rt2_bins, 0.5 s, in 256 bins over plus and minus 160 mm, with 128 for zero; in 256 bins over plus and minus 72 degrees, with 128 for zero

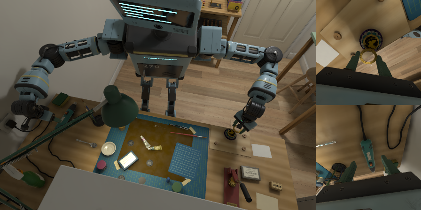R 428 -575 883, -27 5 -96, -19 -98 1, 74. L 372 487 822, 0 0 -100, -84 -55 0, 48. Base. Camera 880 13 1760, -56 -1 -83, -6 100 3

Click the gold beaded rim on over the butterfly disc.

0 128 128 128 128 128 128 84 134 118 126 128 128 128 167 128 128 128
